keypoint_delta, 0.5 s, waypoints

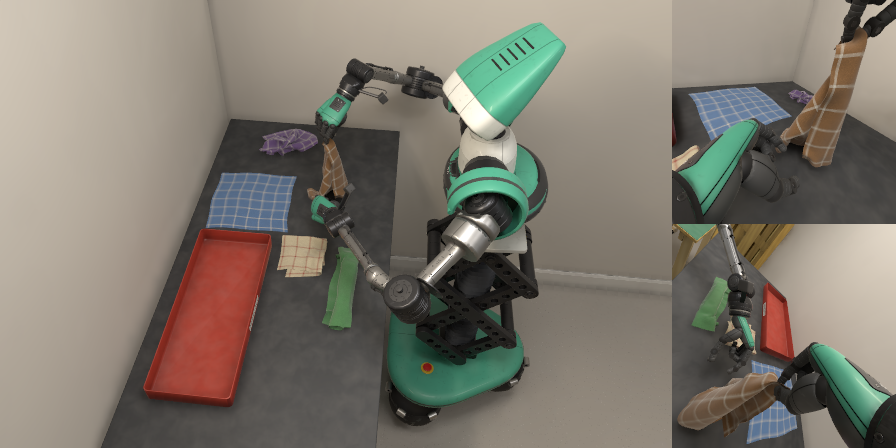R -26 1122 1377, -27 96 2, -51 -12 -85, 0, tips 16 40 123, 17 55 124, 7 45 63, -11 43 56, -22 42 51. L -11 1305 1288, 34 64 69, 88 5 -48, 25, tips 15 -19 125, 15 -75 126, 6 -43 74, -10 -40 66, -22 -39 59. Base. Camera 2229, 0 74 68, 100 0 0

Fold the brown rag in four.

R500500500t501510497i502489496m500500501r500500500l501500500 L487527525521475507523478511t500500500i500500500m500500500r500500500l501500500 B500500500
